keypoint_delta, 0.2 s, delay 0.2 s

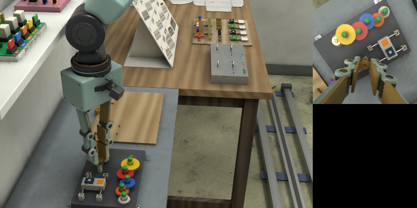R -152 677 855, -2 100 0, -69 -1 -72, 23. Base. Camera 759, 0 53 85, 100 0 0

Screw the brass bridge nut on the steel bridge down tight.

R500500500503500473497500526 B500500500
